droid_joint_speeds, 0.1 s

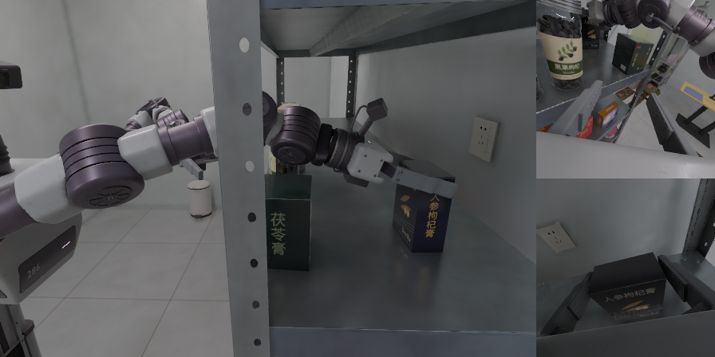R joints 117 -2 -124 31 -36 -1 -44, 892 -86 114, 95 2 -31, 2 -100 0, 104. L joints 138 62 -121 134 -11 -10 -62, 506 82 71, 60 -77 -19, -79 -62 2, 74. Torso joints 812. Camera 665 -602 289, -6 94 -33, 100 6 -2

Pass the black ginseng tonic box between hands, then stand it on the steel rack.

[0.01, 0.01, 0.00, 0.01, -0.01, 0.02, -0.01, 0.14, 0.00, 0.00, 0.00, 0.00, 0.00, 0.00, 0.00, 0.29, 0.000]
